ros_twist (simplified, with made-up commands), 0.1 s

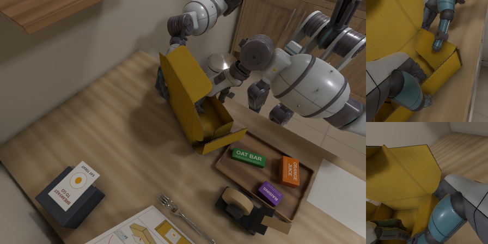R 649 -83 842, -3 86 -51, 97 -9 -21, 104, tips 32 -2 153, 29 121 155, 5 124 154. L 562 35 812, -15 6 -99, -92 37 16, 49, tips 22 -49 152, 25 -121 155, 5 -116 154. Base. Camera 901 369 1381, -28 -48 -84, -86 50 0

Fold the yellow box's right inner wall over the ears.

right_twist: {linear: {x: 0.007, y: -0.004, z: -0.012}, angular: {x: 0.00, y: 0.00, z: 0.00}}
right_gripper: {position: 0.100}
right_thumb: {thumb_x: 0.000, thumb_y: 0.000, thumb_z: 0.000}
right_index: {index_x: 0.000, index_y: 0.000, index_z: 0.000}
right_middle: {middle_x: 0.000, middle_y: 0.000, middle_z: 0.000}
left_twist: {linear: {x: 0.000, y: 0.000, z: 0.000}, angular: {x: 0.00, y: 0.00, z: 0.00}}
left_gripper: {position: 0.047}
left_thumb: {thumb_x: -0.002, thumb_y: 0.032, thumb_z: 0.010}
left_index: {index_x: -0.012, index_y: -0.015, index_z: -0.004}
left_middle: {middle_x: -0.004, middle_y: 0.013, middle_z: -0.005}
cmd_vel: {linear: {x: 0.000, y: 0.000}, angular: {z: 0.00}}
